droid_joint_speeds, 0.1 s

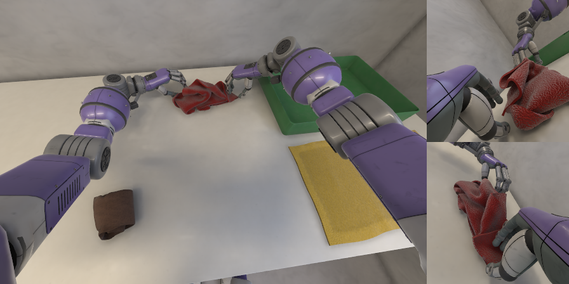R joints 94 12 -47 39 87 -66 -64, 672 -40 31, 5 16 -99, 31 94 17, 30, tips 15 24 124, 21 69 126, 4 69 125, -12 70 121. L joints 72 22 -7 45 100 -68 -88, 670 188 32, 36 -56 -75, -41 63 -67, 33, tips 15 -23 124, 21 -71 126, 4 -71 125, -13 -72 122. Torso joints 381. Base. Head 5 58. Camera 170 6 446, 53 5 -85, 9 -100 0

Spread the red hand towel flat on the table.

[-0.02, -0.04, 0.01, -0.07, 0.00, 0.03, -0.06, 0.68, 0.000, 0.000, 0.000, 0.000, 0.000, 0.000, 0.000, 0.000, 0.000, 0.000, 0.000, 0.000, -0.01, -0.07, -0.10, 0.15, -0.14, 0.17, 0.19, 0.65, 0.000, 0.000, 0.000, 0.000, 0.000, 0.000, 0.000, 0.000, 0.000, 0.000, 0.000, 0.000, 0.000, 0.000, 0.000, 0.00, 0.00, 0.00]
